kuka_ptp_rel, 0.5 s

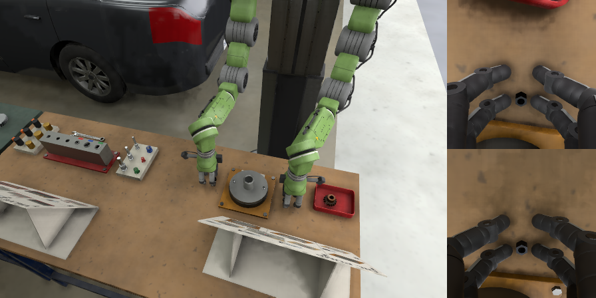R joints 3 6 19 75 136 125 -56, 512 -222 15, 0 0 -100, -99 -16 0, 22, tips 19 -19 146, 18 19 146, -18 19 146, -18 -19 147. L joints -15 12 19 67 42 -121 -115, 527 81 15, -1 0 -100, 99 16 -1, 22, tips 18 19 147, 18 -19 147, -18 -19 147, -18 18 147. Torso joints 847. Base. Camera 1067 32 885, -61 -21 -76, -28 96 -4

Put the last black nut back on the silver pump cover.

R: PTP_REL {A1 -0.01, A2 0.09, A3 -0.04, A4 -0.10, A5 0.02, A6 -0.04, A7 0.03}
R: GRIP(13.7)
R: SET_thumb({thumb_x 0.0, thumb_y 4.1, thumb_z 0.0})
R: SET_index({index_x 0.0, index_y -3.6, index_z -0.1})
R: SET_middle({middle_x 0.0, middle_y -4.5, middle_z 0.5})
R: SET_ring({ring_x 0.0, ring_y 4.7, ring_z 0.6})
L: PTP_REL {A1 0.02, A2 0.09, A3 -0.04, A4 -0.12, A5 -0.03, A6 0.06, A7 -0.05}
L: GRIP(10.4)
L: SET_thumb({thumb_x 0.0, thumb_y -6.1, thumb_z -0.1})
L: SET_index({index_x 0.0, index_y 4.9, index_z -0.1})
L: SET_middle({middle_x 0.0, middle_y 4.9, middle_z 0.0})
L: SET_ring({ring_x 0.0, ring_y -5.1, ring_z -0.2})
